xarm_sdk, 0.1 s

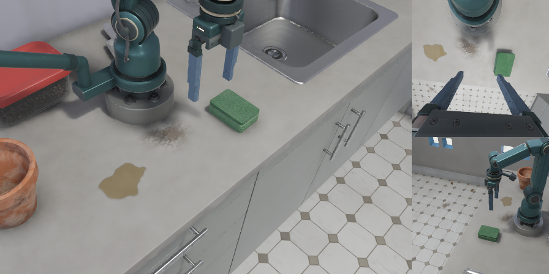R 169 36 145, 1 -1 -100, -3 100 -1, 80. Camera 528 -381 600, -44 51 -74, 70 71 8
arm.set_servo_cartesian([169.4, 35.8, 145.2, -179.3, 0.3, -178.5])
arm.set_gripper_position(850)

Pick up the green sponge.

arm.set_servo_cartesian([165.4, 94.9, 117.2, -180.0, 0.3, -178.5])
